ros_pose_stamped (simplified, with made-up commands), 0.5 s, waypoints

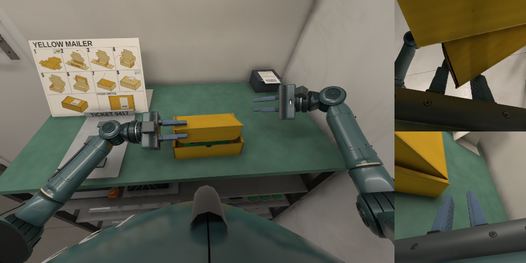R 579 -189 898, 31 87 -37, 70 5 71, 23. L 437 63 905, 12 -99 0, 89 11 43, 32. Base. Head 3 47. Camera 108 4 1258, 68 3 -74, 5 -100 0
right_pose: {position: {x: 0.5791, y: -0.1893, z: 0.8983}, orientation: {x: -0.410, y: -0.719, z: -0.552, w: 0.098}}
right_gripper: {position: 0.0229}
left_pose: {position: {x: 0.4372, y: 0.0631, z: 0.9051}, orientation: {x: 0.575, y: 0.413, z: -0.339, w: 0.620}}
left_gripper: {position: 0.0322}
base: {forward: 0.0000, left: 0.0000, turn_left: 0.000}
head: {pan: 0.050, tilt: 0.829}

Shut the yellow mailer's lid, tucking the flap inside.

right_pose: {position: {x: 0.6556, y: -0.2285, z: 0.8759}, orientation: {x: -0.476, y: -0.703, z: -0.523, w: -0.074}}
right_gripper: {position: 0.0259}
left_pose: {position: {x: 0.4239, y: 0.0611, z: 0.8786}, orientation: {x: 0.594, y: 0.386, z: -0.309, w: 0.635}}
left_gripper: {position: 0.0439}
base: {forward: 0.0000, left: -0.0001, turn_left: 0.000}
